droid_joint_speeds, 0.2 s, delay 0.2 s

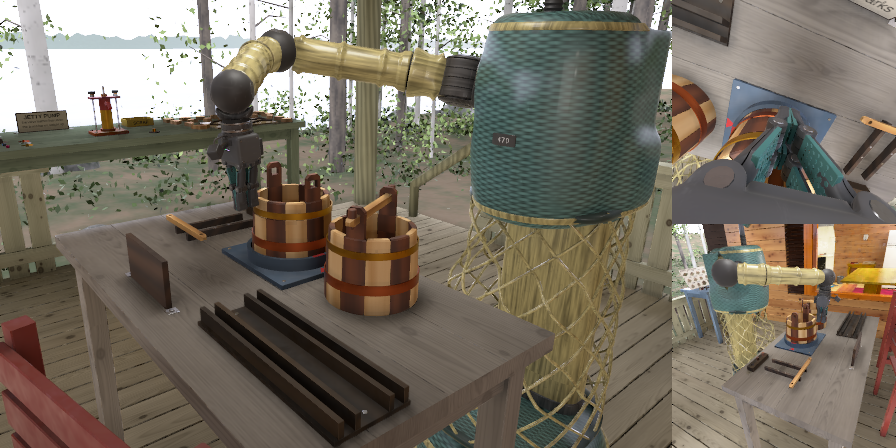R joints 104 52 71 102 -79 -84 47, 736 -278 947, -8 0 -100, 1 -100 0, 0. Torso joints 625. Base. Camera 1326 688 1271, -63 -71 -32, -75 66 1

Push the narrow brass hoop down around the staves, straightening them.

[0.08, -0.04, 0.01, -0.08, 0.08, -0.07, -0.05, 0.70, 0.001, 0.000, 0.000, 0.00]
